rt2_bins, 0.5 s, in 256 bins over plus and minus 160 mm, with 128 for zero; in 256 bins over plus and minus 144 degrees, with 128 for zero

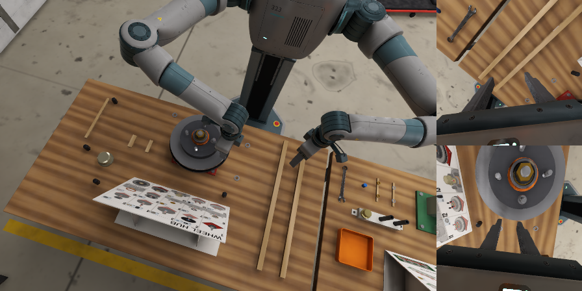R 565 -83 158, -1 0 -100, -98 18 1, 39. L 507 199 178, 0 0 -100, 80 -60 0, 80. Base. Camera 932 -59 1044, -39 -6 -92, -29 95 6

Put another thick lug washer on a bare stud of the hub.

0 152 171 74 128 128 128 177 128 128 128 128 128 128 96 128 128 128
